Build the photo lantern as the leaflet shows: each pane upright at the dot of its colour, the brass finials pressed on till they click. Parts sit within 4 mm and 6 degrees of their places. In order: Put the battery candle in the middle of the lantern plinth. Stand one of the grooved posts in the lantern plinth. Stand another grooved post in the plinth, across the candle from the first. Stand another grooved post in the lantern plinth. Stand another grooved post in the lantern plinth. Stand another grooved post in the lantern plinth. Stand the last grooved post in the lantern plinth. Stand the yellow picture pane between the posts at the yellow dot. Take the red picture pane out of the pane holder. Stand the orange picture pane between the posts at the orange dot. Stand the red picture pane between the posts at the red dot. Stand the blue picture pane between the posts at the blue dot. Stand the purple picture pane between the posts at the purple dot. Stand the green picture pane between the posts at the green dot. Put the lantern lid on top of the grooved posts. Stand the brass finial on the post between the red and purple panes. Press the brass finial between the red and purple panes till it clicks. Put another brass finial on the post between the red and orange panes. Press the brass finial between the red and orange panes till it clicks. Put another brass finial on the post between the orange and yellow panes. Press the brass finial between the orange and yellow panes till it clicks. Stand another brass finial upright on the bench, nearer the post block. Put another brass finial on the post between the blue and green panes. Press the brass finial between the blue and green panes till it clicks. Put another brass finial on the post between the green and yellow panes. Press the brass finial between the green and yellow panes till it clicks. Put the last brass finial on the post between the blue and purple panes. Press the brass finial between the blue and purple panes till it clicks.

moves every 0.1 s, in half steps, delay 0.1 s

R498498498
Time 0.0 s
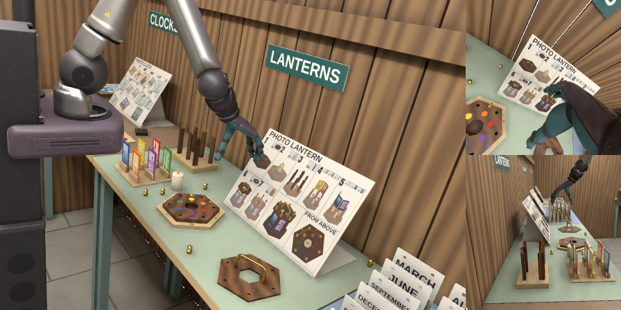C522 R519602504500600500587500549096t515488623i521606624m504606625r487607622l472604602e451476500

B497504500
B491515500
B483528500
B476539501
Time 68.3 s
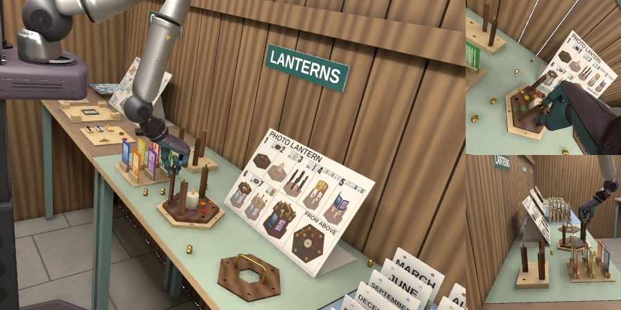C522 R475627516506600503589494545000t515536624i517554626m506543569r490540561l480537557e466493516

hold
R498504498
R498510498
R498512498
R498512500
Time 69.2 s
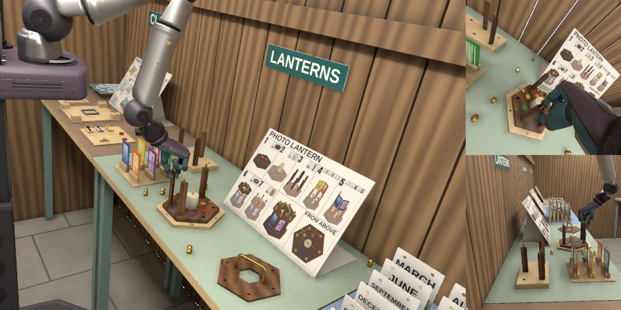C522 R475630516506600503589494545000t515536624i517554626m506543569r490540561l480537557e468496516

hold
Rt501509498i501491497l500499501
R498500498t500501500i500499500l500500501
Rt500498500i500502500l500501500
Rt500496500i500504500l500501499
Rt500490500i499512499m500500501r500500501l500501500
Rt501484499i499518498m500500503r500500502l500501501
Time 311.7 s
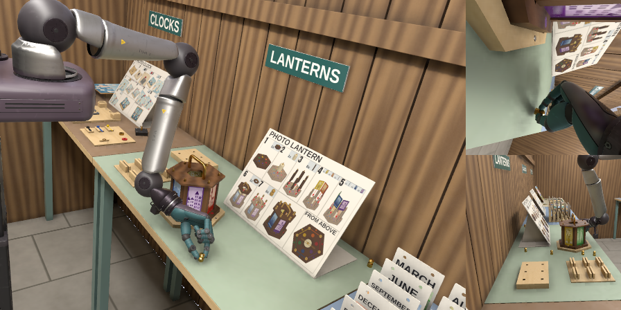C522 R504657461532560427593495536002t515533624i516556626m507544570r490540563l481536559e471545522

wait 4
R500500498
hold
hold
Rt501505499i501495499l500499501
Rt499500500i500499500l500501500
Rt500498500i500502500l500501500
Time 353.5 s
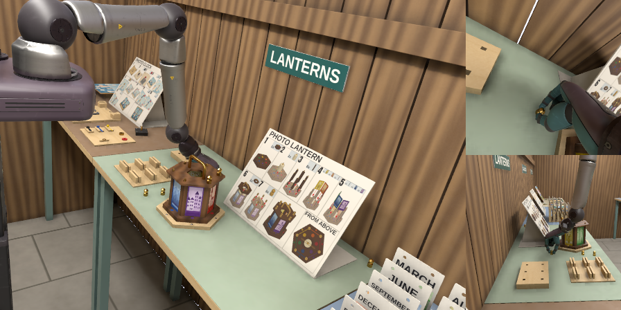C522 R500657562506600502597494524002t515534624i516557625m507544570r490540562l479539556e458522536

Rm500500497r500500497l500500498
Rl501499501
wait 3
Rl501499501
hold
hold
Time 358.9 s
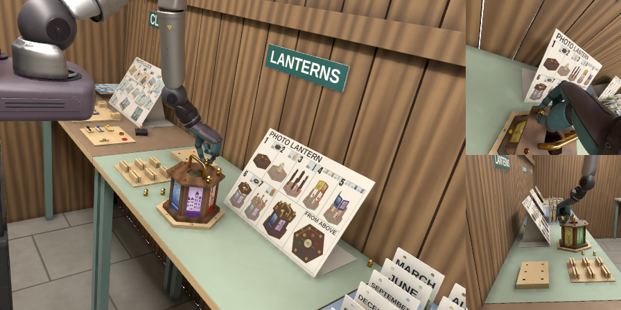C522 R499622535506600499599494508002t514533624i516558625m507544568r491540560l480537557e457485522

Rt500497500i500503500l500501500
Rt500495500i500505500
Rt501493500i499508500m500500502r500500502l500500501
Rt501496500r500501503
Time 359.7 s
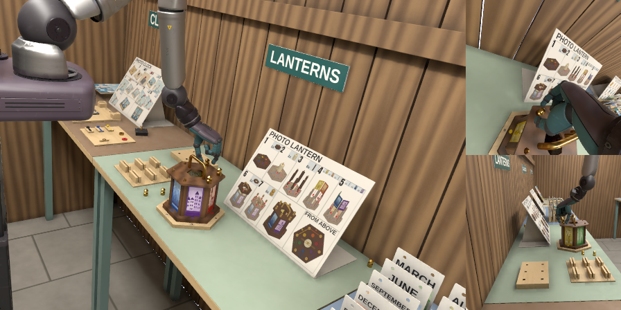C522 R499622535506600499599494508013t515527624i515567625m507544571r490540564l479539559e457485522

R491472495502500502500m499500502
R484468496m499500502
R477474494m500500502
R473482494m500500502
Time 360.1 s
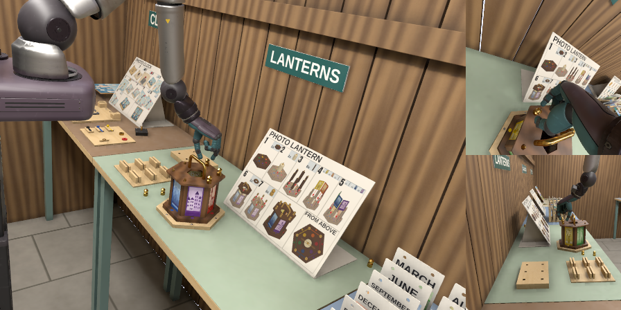C522 R497617534505600500599495508013t515527624i515567625m506543573r490540565l479539559e454480520

R480494496
R486502497
R494510497
R498514496
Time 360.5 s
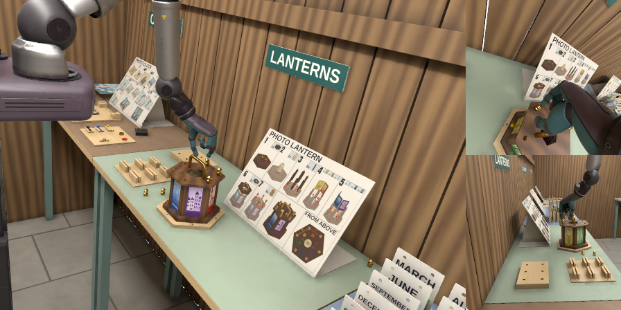C522 R494617534505600500600495508013t515527624i515567625m506543574r490540565l479539559e454480520

R498518496
R496520496
R494520497
R496516496
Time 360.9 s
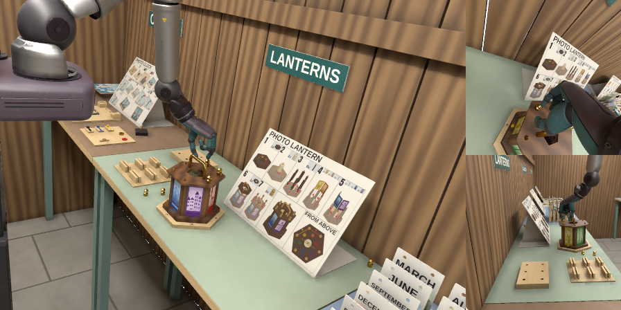C522 R494618534507600500599493508013t515527624i515565625m506543574r490540565l479539559e455481521

R496506496
R498494496i499501501
R500488496
R504486496
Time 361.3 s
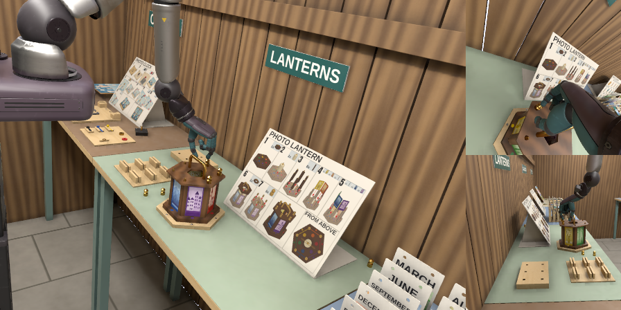C522 R494617534506600500599494508013t515527624i515567626m506543574r490540565l479539559e454480521

R512490497
R520498498i500499500
R524512500
R522524498
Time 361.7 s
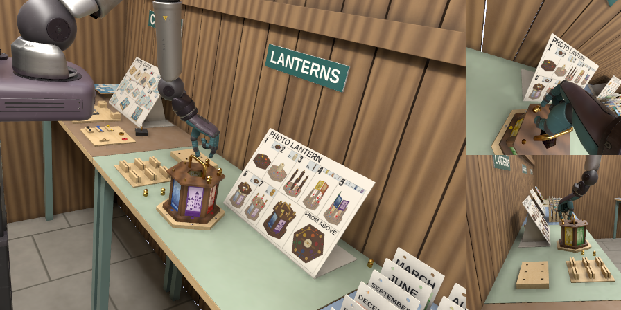C522 R497617534505600500600495508013t515527624i515567626m506543574r490540565l479539559e455480520

R516528499
R508526497
R502516498
hold
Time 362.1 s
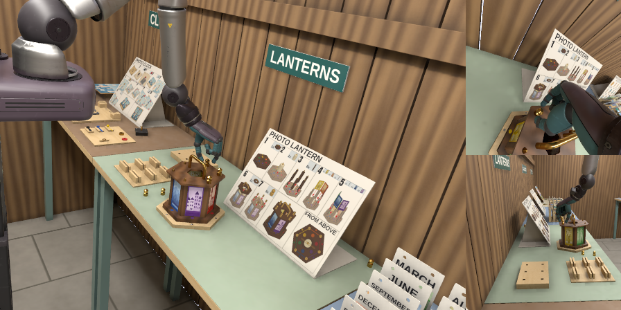C522 R499622535505600500600495508013t515527624i515566626m506543574r490540565l479539559e457485521

hold
R498500496
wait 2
R500500498
Rt500504500i501494500
hold
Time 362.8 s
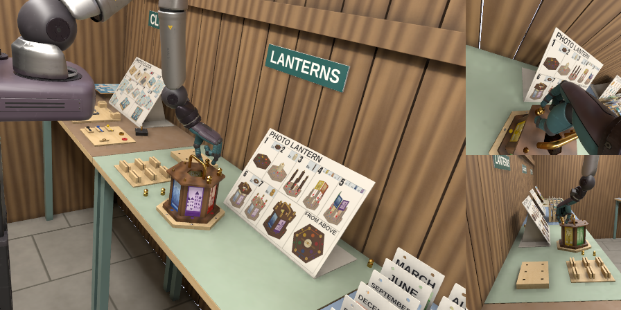C522 R499622535505600500600495508010t515529624i515564626m506543574r490540565l479539559e458485521

R500500496t500504500i501493499
Rt500503500i501494499
Rt500503500i500495500
Rt500503500i500498500
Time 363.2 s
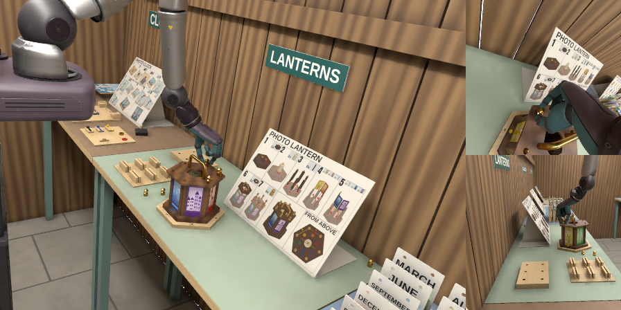C522 R499622535505600500600495508004t515532624i516558626m506543574r490540565l479539559e458485521

Rt500503499i500498499
Rt500508498i501492497m500500497r500500498l500501498
Rt501512496i502487495r500500497l501500497
Rt501512496m500500497l501500497
Rt501514496i502487495m500500497r500500497l501501497
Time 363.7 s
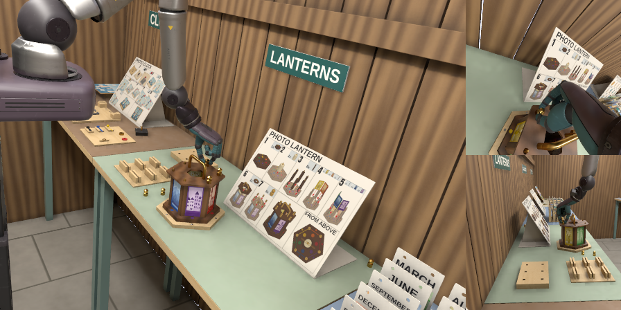C522 R499622535505600500600495508002t515533624i516557625m506544571r490540562l479539556e458485521

Rt501513496m500500497r500500497l501500498
Rm500500497l500500498
Rm500500497r500500497l500500498
hold
Rm500500497r500501497l500501498
hold
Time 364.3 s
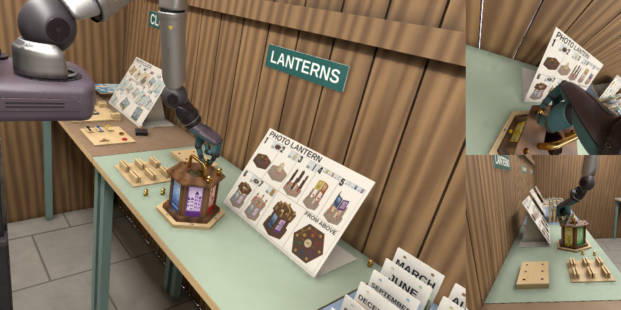C522 R499622535505600500600495508002t515534624i516557625m506544566r491540558l479540552e458485521

Rm500500497
Rm500500497r499501499l500501499
R500496498
R500494498
R500492498m500501499r500502499l500501499
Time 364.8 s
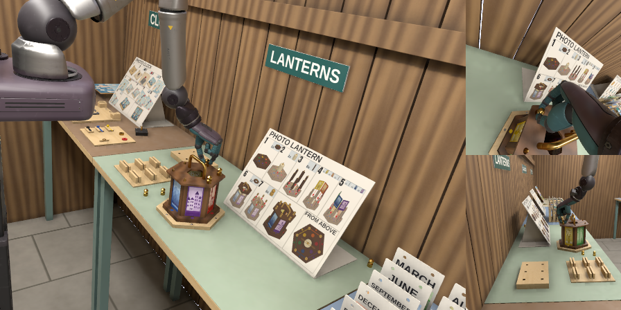C522 R499622535505600500600495508002t515534624i516557625m506544563r490541557l478541551e458485521

R500490498
hold
hold
hold
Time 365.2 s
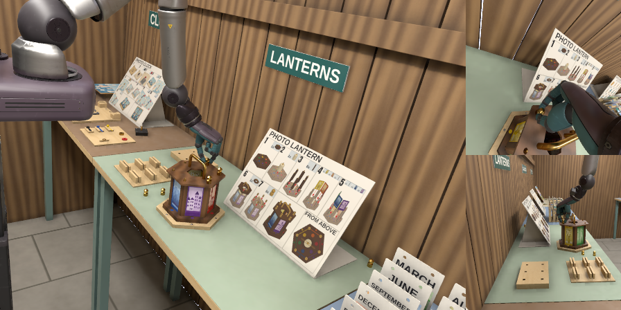C522 R499621535505600500600495508003t515534624i516557625m506545562r490543556l478542551e457484521

hold
R498500498t501507498i501493498
R498506498t501500500i500499500
Rt500498500i500502500
R500500496t500496500i500504500
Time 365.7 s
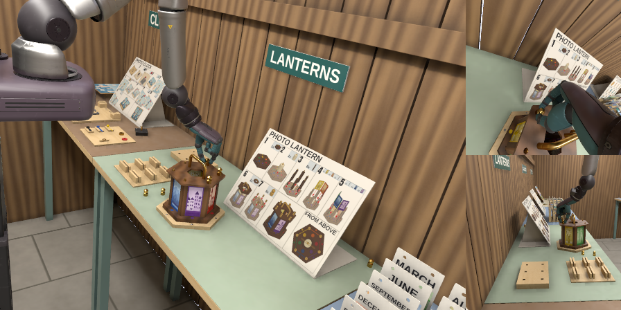C522 R499622535505600500600495508006t515531624i516559625m506545562r490543556l478542551e458485521

R500478496t500491500i499511500m500500502r500499502l500499501
R496456496500502500500i499511500m500497504r500497503l501497503
R482440504502508500500t500495500i499507500m500500506r500499505l500499504
R463440515500514500500t500499500m500498505r500499503l500499503
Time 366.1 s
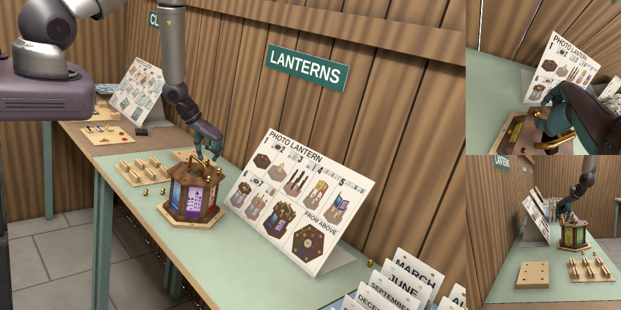C522 R498616535506600500600494507018t515524624i515569625m506543566r490541559l478540553e454480520

R436466530500518500500m500500506r500501505l501499506
R414496544500520500500m500500505r500499505
R400526549500522500500m500501504r500499505
R398542550500524500500m500500502
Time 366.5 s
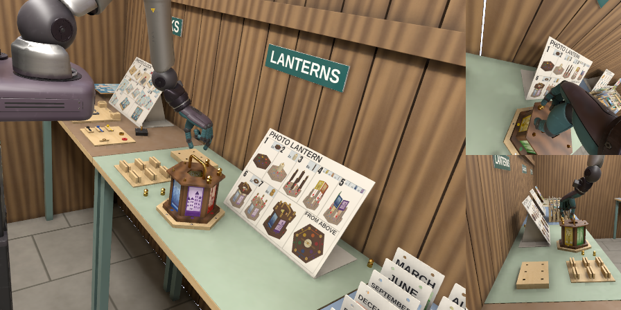C522 R483615543506600500600494493018t515524624i515569625m507543573r490540565l479539559e442477528

R399558541500526500500m500500502
R406570527498530500500
R424586499498534500500
R445598473500536500500
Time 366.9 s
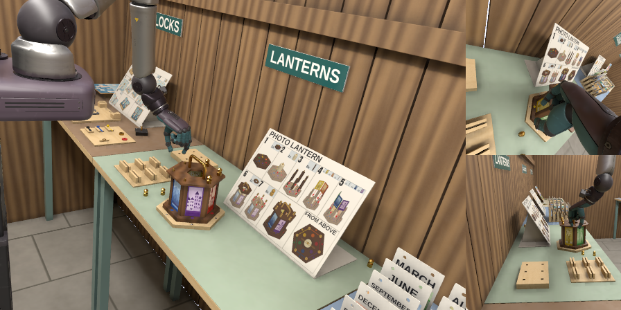C522 R468627547506600498597494475018t515524624i515569625m507543574r490540566l479539559e437488538

R468606459500534500500
R484606457500532500500
R493592470500524502500
R496572482
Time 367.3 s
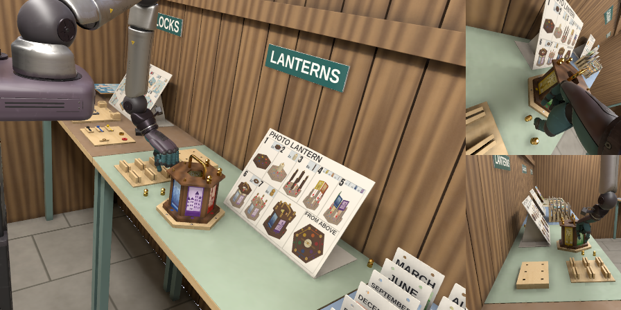C522 R466645541505600497591494459018t515524624i515569625m507543574r490540566l479539559e439506545

R497542492502506500500
hold
R500504498
R500500498500500500500
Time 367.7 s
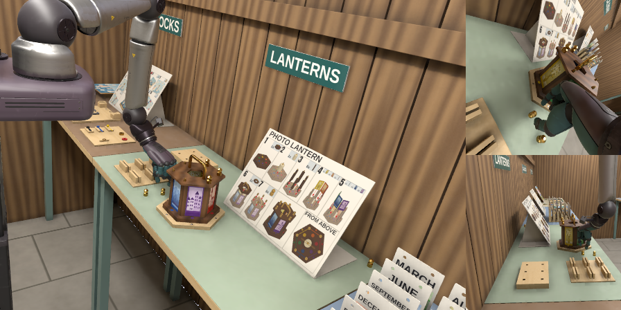C522 R465649541505600498590494457018t515524624i515569625m507543574r490540566l479539559e440511546

hold
hold
R500516498
R502532498
R502544498
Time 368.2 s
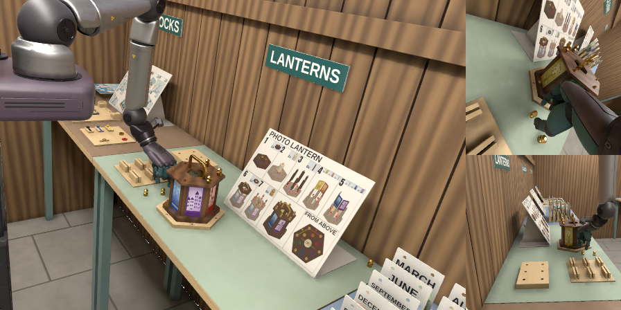C522 R465651541505600497590494457018t515524624i515569625m507543574r490540566l479539559e440514546

R502540498
R500526498
hold
hold
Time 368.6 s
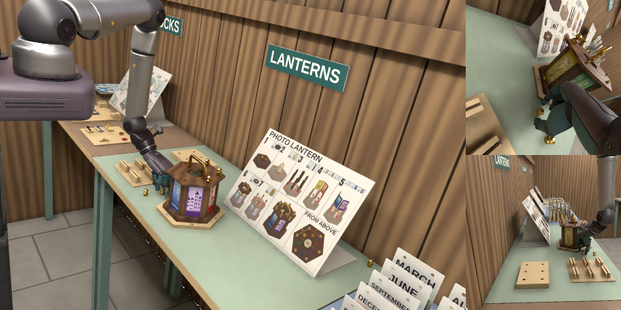C522 R466657541505600497590494457018t515524624i515569625m507543574r490540566l479539559e440519547

hold
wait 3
R501504492502500502500
R501508488
R501508488
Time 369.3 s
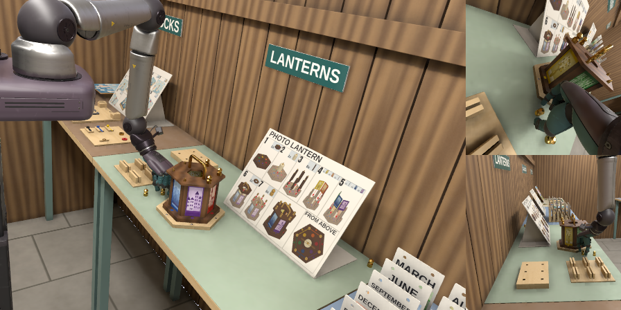C522 R466658540504600498590495457018t515524624i515569625m507543574r490540566l479539559e441520547

R501504494
hold
hold
Rt500501500
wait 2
R500502498t500505500i500495500
R502504498
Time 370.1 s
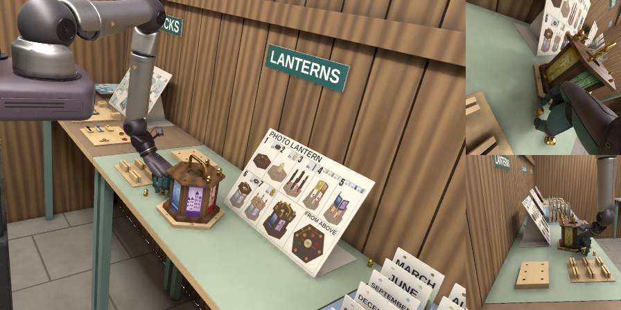C522 R466658540504600498590496457018t515524624i515569625m507543574r490540566l479539559e441520547

Ri500495500
Rt501505500i501495500
Rt501506500i501495500
Ri500495500
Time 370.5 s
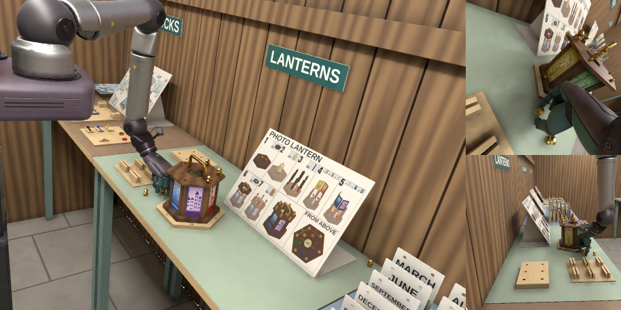C522 R466658540504600499590496457013t514525625i516562626m507543574r490540566l479539559e441520547

Rt501508500i500495500
Rt501508499i500495500
Rt501509499i501494500
Rt501510499i501494500
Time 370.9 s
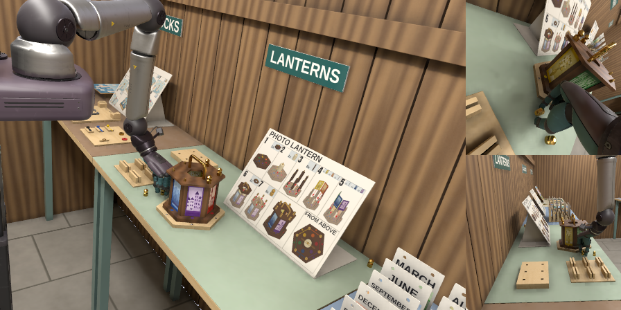C522 R466658540503600499590496457008t514527625i516557626m507543574r490540566l479539559e441520547

hold
Rt501507498i500496498
Rt502512496i502491496m500500498r500500498l500501499
Rt502516495i502487494m500500497r500500497l500500497
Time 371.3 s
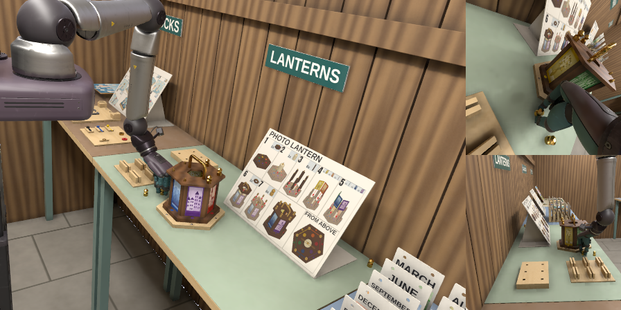C522 R466658540503600499590496457005t514528625i516554626m507543574r490540566l479539559e441520547

Rt502517495m500500497
Rm500500497r500500497l501500497
R500502496l502499500
hold
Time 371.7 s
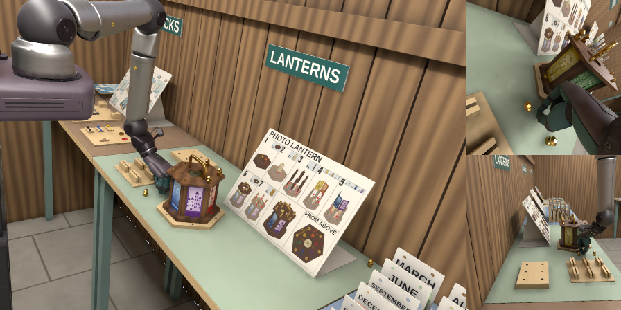C522 R466658540504600499590496457000t515537623i517547623m507543570r490540562l480539556e441520547

hold
Ri501494498l501499501
hold
hold
Rl501499501
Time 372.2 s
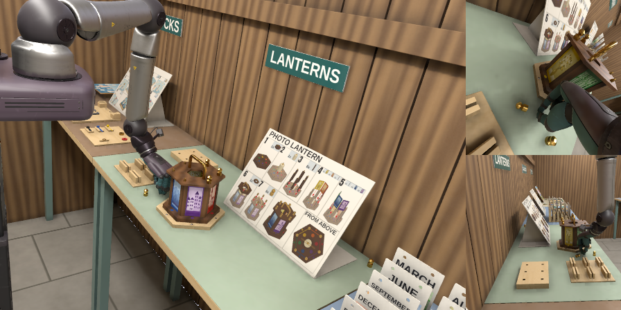C522 R466658540504600498590496457000t515537623i517548624m507543570r490540562l481535559e441521547

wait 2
Rl501499501
hold
Rl501499501
Rl501499501
hold
R500496496l501500502
R500478496
R500450498l501500501
R500418498
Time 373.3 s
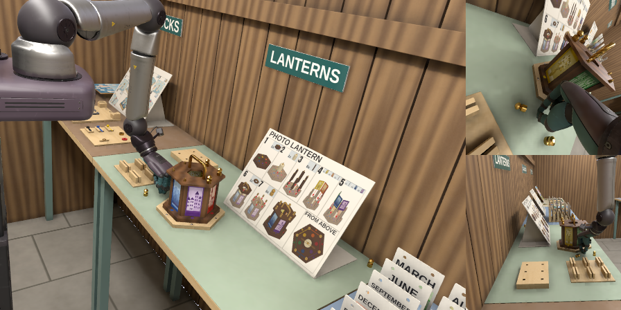C522 R466655540504600498590496457000t515537623i517548624m507543570r490540562l481535560e441517546

R500400498
R500408498
R498428498
R498456498
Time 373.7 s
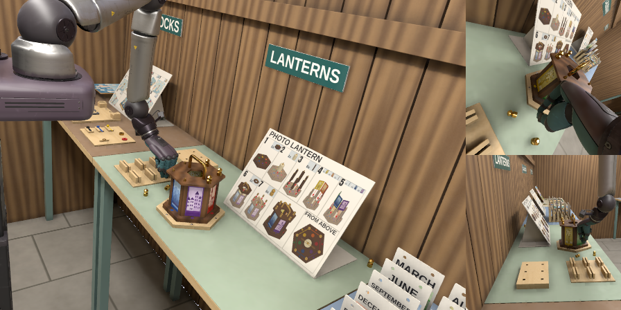C522 R466639540504600498590496457000t515537623i517548624m507543570r490540562l481535560e441502543

hold
hold
hold
hold
R500502504492498503500t501487502i498521502m500500505r499501504l499503500
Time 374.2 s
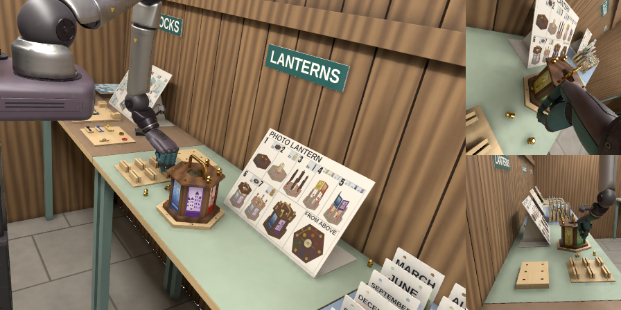C522 R466637540504600498590496457000t515537623i517548624m507543570r490540562l481535560e441500542

R503506512483496508500i498522502
R506510522473494513500l499502501
R507512528465494515500t500495500i499507500r500499501l499501500
R505514532461492516500
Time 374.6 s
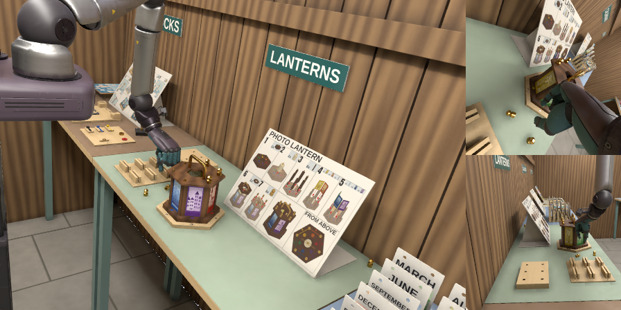C522 R467639543498598482592495461016t516525624i515569625m507543575r490541566l479538560e445503541

R505516534459492516500l500501500
R503516534459492516500l500501500
R505518532459492516500
R505520530459492514500
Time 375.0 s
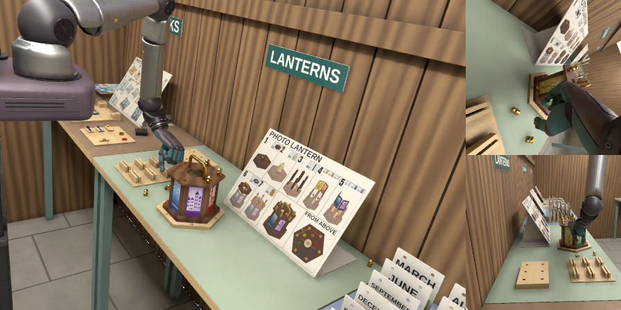C522 R468642548491591461594494466016t515525624i515569625m507543575r490540566l478539560e448513542

R502522526461492514500
R502522522463492511500
R501524516467494511500
R501530510475494508500
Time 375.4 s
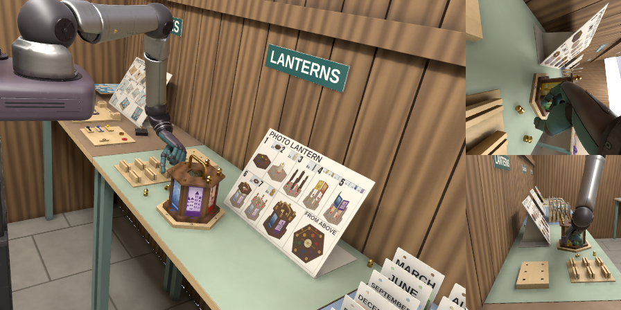C522 R468645552487579440596494472016t515525624i515569625m507543575r490540566l478539560e447527544

R500534504484496505500
R500526500492498503500
hold
hold
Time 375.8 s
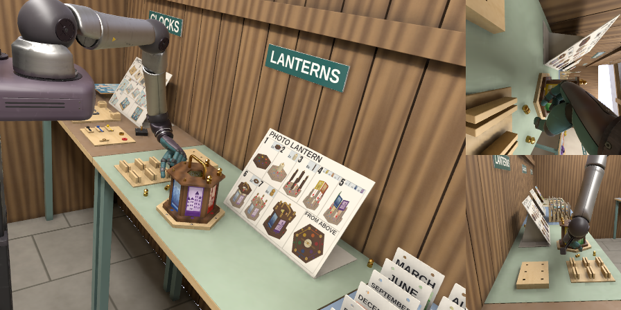C522 R468650553486574434596495473016t515525624i515569625m507543575r490540566l478539560e445535545

R498500496
hold
hold
hold
